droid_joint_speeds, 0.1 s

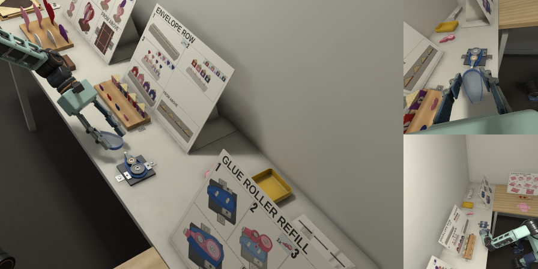R joints -36 45 -25 97 -42 59 -53, 554 -62 53, 10 -79 -61, -99 -13 0, 53. Torso joints 246. Camera -45 -850 1055, 56 42 -71, 64 -76 5

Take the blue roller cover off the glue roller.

[-0.01, 0.07, 0.04, 0.05, -0.02, -0.17, 0.13, 0.69, 0.001]
